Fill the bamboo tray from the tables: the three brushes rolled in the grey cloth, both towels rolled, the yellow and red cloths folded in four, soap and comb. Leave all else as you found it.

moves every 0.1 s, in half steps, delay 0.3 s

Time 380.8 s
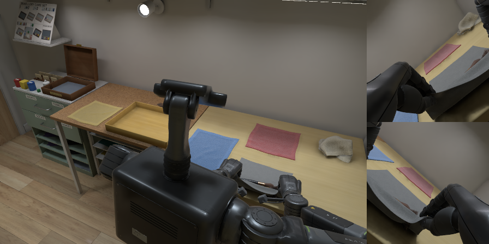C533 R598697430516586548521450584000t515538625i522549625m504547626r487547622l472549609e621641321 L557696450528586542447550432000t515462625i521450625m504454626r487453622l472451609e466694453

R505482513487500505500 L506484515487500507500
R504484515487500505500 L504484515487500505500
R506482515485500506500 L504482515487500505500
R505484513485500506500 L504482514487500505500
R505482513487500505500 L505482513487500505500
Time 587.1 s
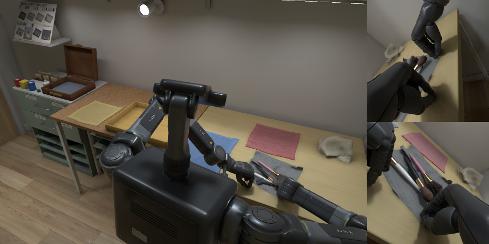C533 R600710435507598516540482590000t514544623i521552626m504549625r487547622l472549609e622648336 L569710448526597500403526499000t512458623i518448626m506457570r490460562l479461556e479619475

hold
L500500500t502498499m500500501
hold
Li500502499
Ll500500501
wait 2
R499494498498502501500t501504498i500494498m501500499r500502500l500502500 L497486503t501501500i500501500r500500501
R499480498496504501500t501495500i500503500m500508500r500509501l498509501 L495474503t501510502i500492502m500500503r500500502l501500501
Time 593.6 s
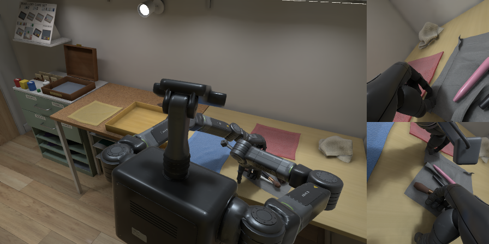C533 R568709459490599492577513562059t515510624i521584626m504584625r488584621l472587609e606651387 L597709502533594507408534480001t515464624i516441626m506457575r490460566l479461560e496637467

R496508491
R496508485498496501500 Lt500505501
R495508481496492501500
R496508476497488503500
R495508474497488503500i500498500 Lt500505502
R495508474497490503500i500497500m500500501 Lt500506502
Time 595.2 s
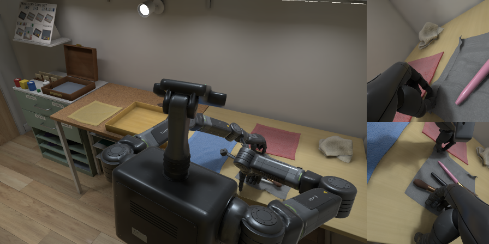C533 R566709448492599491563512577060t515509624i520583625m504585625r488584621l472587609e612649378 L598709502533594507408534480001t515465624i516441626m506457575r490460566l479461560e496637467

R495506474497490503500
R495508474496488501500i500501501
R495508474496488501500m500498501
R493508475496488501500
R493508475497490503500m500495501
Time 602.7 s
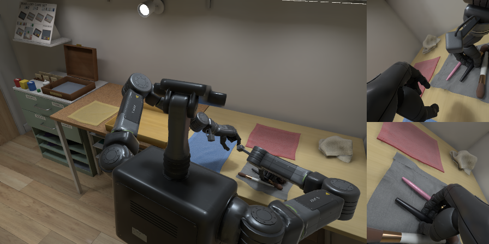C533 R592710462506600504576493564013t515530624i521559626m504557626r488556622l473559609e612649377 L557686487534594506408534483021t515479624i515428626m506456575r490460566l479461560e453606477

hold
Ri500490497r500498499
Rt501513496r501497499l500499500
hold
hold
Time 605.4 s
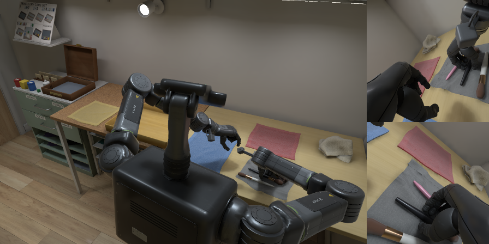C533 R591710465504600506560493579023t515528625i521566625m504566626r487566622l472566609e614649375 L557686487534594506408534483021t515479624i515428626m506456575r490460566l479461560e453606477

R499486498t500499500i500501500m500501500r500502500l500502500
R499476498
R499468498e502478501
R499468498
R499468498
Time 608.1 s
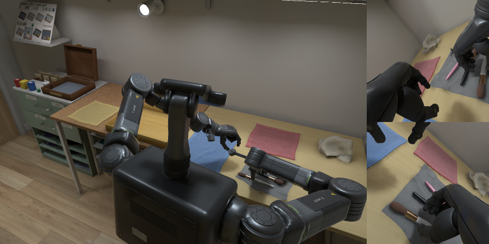C533 R579705459504600506552493585027t515526625i521568626m504568626r487569622l473571609e614646374 L557686487534594506408534483021t515479624i515428626m506456575r490460566l479461560e453606477

R499512498
hold
hold
Rt500504500i500496500m500497500r500497500l500498500
Rt500506500i500494500m500494500r500495500l500495500
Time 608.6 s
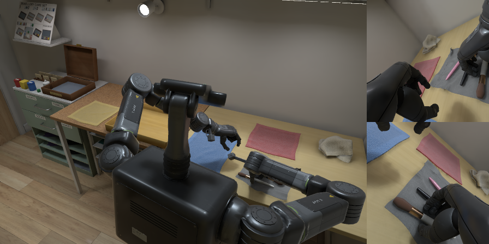C533 R579710459504600506552493585027t515526625i521568626m504568626r487569622l473571609e614649374 L557686487534594506408534483021t515479624i515428626m506456575r490460566l479461560e453606477

Rt500506500r500495500
Rt500506500i500494500m500494500r500495500l500495500
Rt500505500i500494500m500494500r500495500l500495500
Rt500505500i500494500m500494500r500495500l500495500
Rt500502499i500497499m500499499r500494500l500494500
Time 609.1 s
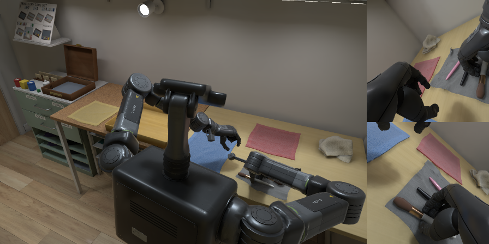C533 R579710459503600506552493585015t515532625i521562626m504562626r487564622l473566609e614649374 L557686487534594506408534483021t515479624i515428626m506456575r490460566l479461560e453606477

Rt500508498i500495499m500497499r500491500l499491500
Rt501513496i500493498m500495498l500492500
Rt501515496i500492498r500497499
Rr501496498
hold
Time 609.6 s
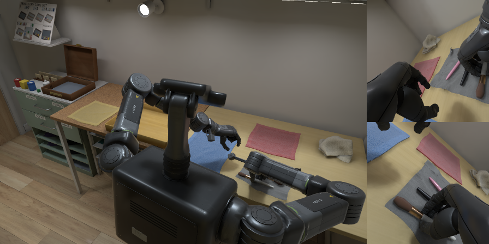C533 R579710459504600506552493585011t515532625i521558626m504559626r487556623l472557610e614649374 L557686487534594506408534483021t515479624i515428626m506456575r490460566l479461560e453606477

Rr501497499
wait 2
R504496499
R508494500500504500500
R511492501
R511490501500506500500
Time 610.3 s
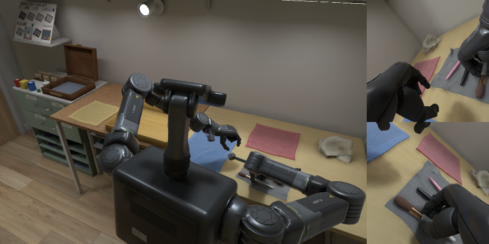C533 R579710459504600506552493585010t515533625i521557626m504557626r488555622l473553609e614649374 L557686487534594506408534483021t515479624i515428626m506456575r490460566l479461560e453606477

R514492498500506500500
R518494497502508499500
R518496499502508499500
R518498499500508500500
R515500500
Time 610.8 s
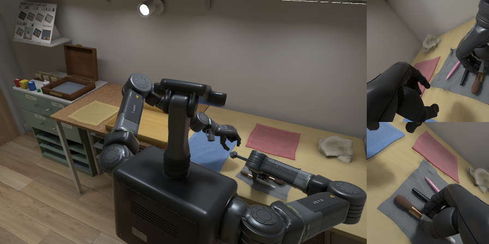C533 R582709459504600505555494583010t516533625i521558626m504557626r488555622l473553609e614649373 L557686487534594506408534483021t515479624i515428626m506456575r490460566l479461560e453606477

R512502499500504500500
R508502500
R506502498
R504502499500502500500
hold
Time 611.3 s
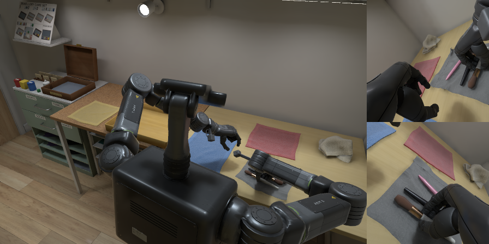C533 R586709459504600505559493580010t516533625i521558626m504557626r488555622l473553609e615649372 L557686487534594506408534483021t515479624i515428626m506456575r490460566l479461560e453606477

hold
R498498499
hold
hold
hold
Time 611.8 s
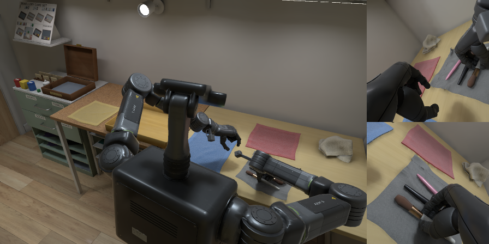C533 R587710459504600505561493579010t516533625i521558626m504557626r488555622l473553609e615649372 L557686487534594506408534483021t515479624i515428626m506456575r490460566l479461560e453606477

hold
Rr500498499
Rt500510497i500496498m500499499r500501499l499503500
Rt499501498i500503499m500505499r500505500l500506500
Rt499495499i500508499m500508500r500510500l499513500
Rt499494500i500508500m500508500r500508500l500509500
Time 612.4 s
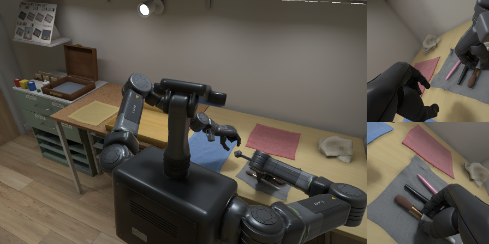C533 R587710459504600505560493579010t516533625i521558626m504557626r488555622l473553609e615649372 L557686487534594506408534483021t515479624i515428626m506456575r490460566l479461560e453606477

Rt499494500i500507500r500508500l500507500
Rt500497500i500502500r500504500l500505500
Rt500499500
hold
hold
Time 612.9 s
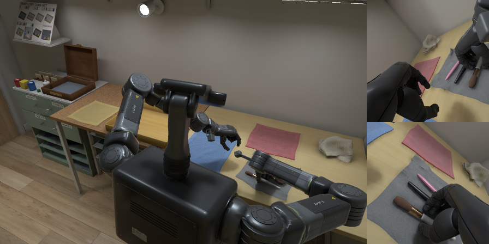C533 R587710459504600505560493579024t515527624i521567625m504566625r488566622l473565610e615649372 L557686487534594506408534483021t515479624i515428626m506456575r490460566l479461560e453606477

hold
hold
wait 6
R499486498t500498500i500503500m500503500r500503500l500503500e502488501
R499474498e502482501
R499466498e502480501
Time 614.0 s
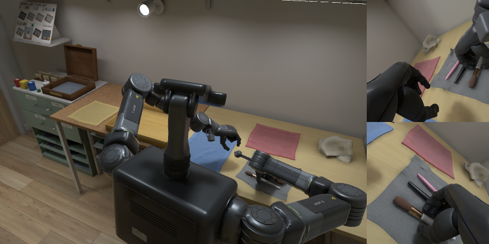C533 R587710459504600505560493579025t515527625i521566625m504567625r488567622l472569610e615649372 L557686487534594506408534483021t515479624i515428626m506456575r490460566l479461560e453606477

R498468499
R499470498t500499500
R502468499
R516470504498500501500
R530472511497502503500
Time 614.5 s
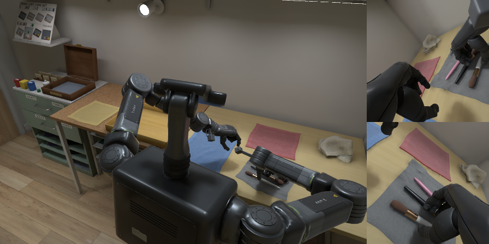C533 R587703459504600505561493579029t515525624i521569625m504570625r488570622l473571610e615645372 L557686487534594506408534483021t515479624i515428626m506456575r490460566l479461560e453606477

R541474516495504503500
R541474516495504503500
R541474514495504503500
R538474513495502503500
R525482508497502503500
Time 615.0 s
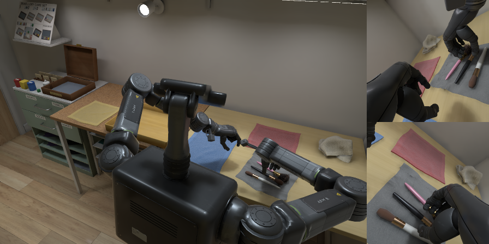C533 R594697462502600502562497578030t515524624i521569625m504570625r488570622l473571610e616642371 L557686487534594506408534483021t515479624i515428626m506456575r490460566l479461560e453606477

hold
R500498500
hold
hold
R503508510503508497500t500503500i500499500m500499500r500498500l500499500
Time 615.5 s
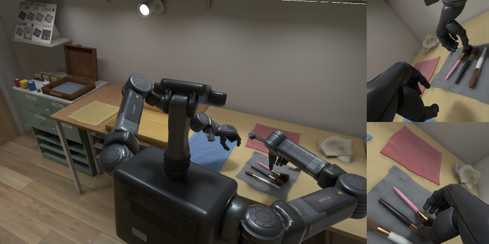C533 R599694463500600499563501577030t515524624i521569625m504570625r488570622l473571610e616640371 L557686487534594506408534483021t515479624i515428626m506456575r490460566l479461560e453606477

R506516521505516497500t501508498i500497499m500498499e488506526
R508524529505520495500t500503500i500499500m500499500
R510522532505520495500t500499500m500499500
R510522530505520495500
R509522527505518495500
R506520517503512497500
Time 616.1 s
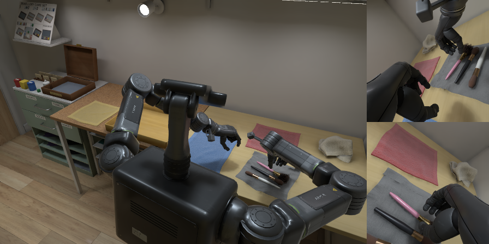C533 R601697468502600502571497571024t515529624i521568625m504568625r488568622l473571610e615641376 L557686487534594506408534483021t515479624i515428626m506456575r490460566l479461560e453606477

R502522506
R500520500
R499520498
R499518498
R499520498
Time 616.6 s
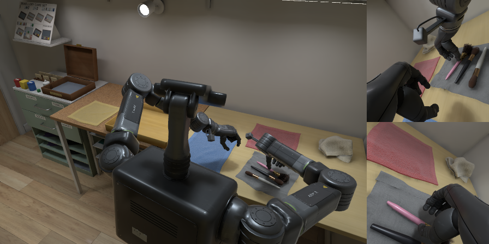C533 R603703473505600504578494563027t515526624i521568625m504568625r488568622l473571610e611645382 L557686487534594506408534483021t515479624i515428626m506456575r490460566l479461560e453606477

R499520498
R499518498
R499510498
hold
hold
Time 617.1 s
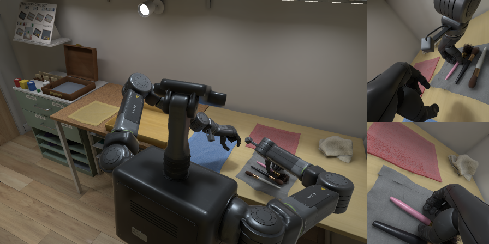C533 R603709473505600504578494563027t515526624i521568625m504568625r488568622l473571610e610649382 L557686487534594506408534483021t515479624i515428626m506456575r490460566l479461560e453606477

Rt500502500i500497500m500497500r500497500l500497500
Rt500504500i500495500m500495500r500494500l500495500
Rl500495500
Rt500504500i500495500m500495500r500494500l500494500
Rt500504500i500495500m500495500r500494500l500494500
Ri500495500m500495500r500494500l500494500
Rt500504500i500495500m500495500r500494500l500494500
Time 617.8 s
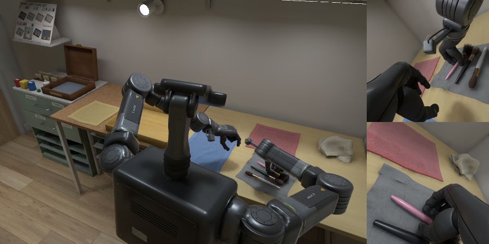C533 R603710473505600504578494563020t515529624i521564625m504564625r488563622l473567610e610649382 L557686487534594506408534483021t515479624i515428626m506456575r490460566l479461560e453606477

Rt500499500i500495500m500495500r500494499l500494500
Ri500500499m500495500r500499499l500494500
Ri500501500m500494500r500501499l500494500
Rt500503499i500498499m500499499r500499500
Rt500508498i500495499m501499498r501500500
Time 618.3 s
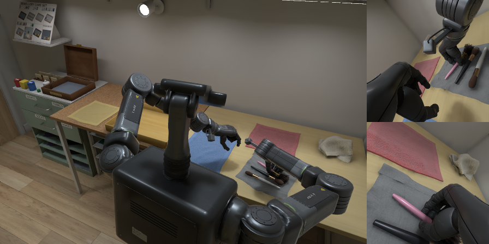C533 R603710473505600504578494563011t515530625i521558626m504556626r487555622l473557610e610649382 L557686487534594506408534483021t515479624i515428626m506456575r490460566l479461560e453606477

Rt501512497i499493498m501498498r500499500
Rt501513497i499493498r500499499
hold
hold
hold
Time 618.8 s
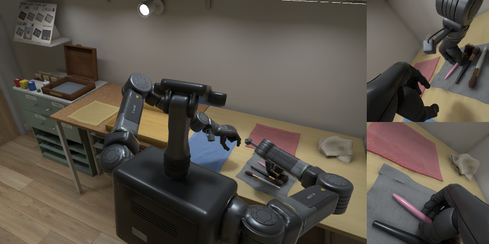C533 R603710473505600504578494563010t515531624i521557625m504555625r488555622l473552610e610649382 L557686487534594506408534483021t515479624i515428626m506456575r490460566l479461560e453606477

hold
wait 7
R494496500500494500500e499492502
R488494501500490500500
R486494502502486499500
R486494502500484500500
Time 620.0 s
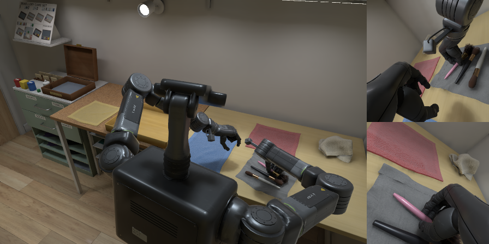C533 R603710473505600504577494563009t516532624i521557626m504556626r487555621l473552610e610649382 L557686487534594506408534483021t515479624i515428626m506456575r490460566l479461560e453606477

R489494497500484500500
R486494493500482500500
R487498491500482500500
R487498491500484500500
R491498490500490500500
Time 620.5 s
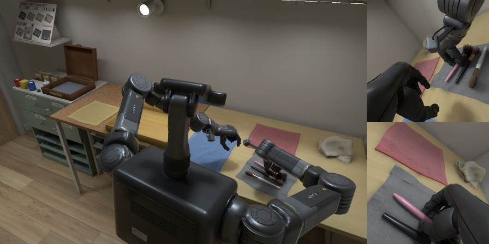C533 R600709473505600505569493572009t516532624i521557626m504556626r487555621l473552610e610647381 L557686487534594506408534483021t515479624i515428626m506456575r490460566l479461560e453606477

R492498492
R494498493500498500500
R494498493500498500500
R496498491
R496498491
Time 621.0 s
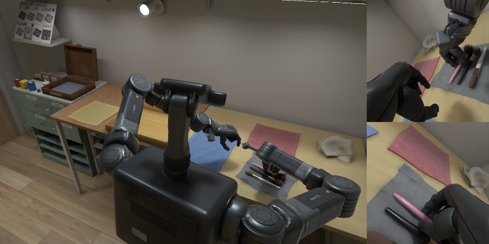C533 R597709471504600505562493579009t516532624i521557626m504556626r487555621l473552610e612647378 L557686487534594506408534483021t515479624i515428626m506456575r490460566l479461560e453606477

R496498491
R496500491
R496500491500498500500
R496498493
hold
